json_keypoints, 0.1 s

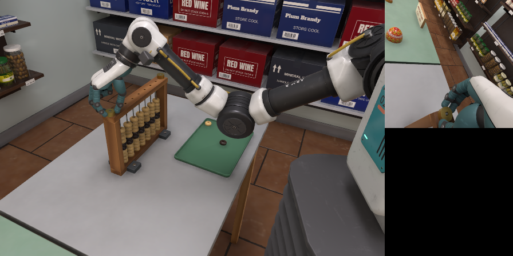R 599 -286 229, -1 1 -100, 90 44 0, 17, tips 15 32 124, 24 64 125, 6 64 125, -10 40 59, -21 39 54. Base. Camera 340 381 650, 4 -82 -57, -100 -8 4
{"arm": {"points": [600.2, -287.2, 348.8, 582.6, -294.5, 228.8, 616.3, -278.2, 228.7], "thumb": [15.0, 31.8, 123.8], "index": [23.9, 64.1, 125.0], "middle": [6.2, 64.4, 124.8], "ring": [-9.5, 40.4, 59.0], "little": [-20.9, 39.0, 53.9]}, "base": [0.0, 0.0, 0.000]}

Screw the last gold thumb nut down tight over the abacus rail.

{"arm": {"points": [600.2, -287.3, 347.9, 588.5, -289.2, 228.0, 610.7, -283.3, 227.9], "thumb": [17.5, 51.4, 117.3], "index": [21.9, 54.4, 121.6], "middle": [5.9, 55.1, 121.4], "ring": [-9.5, 41.4, 56.8], "little": [-20.9, 40.0, 52.6]}}
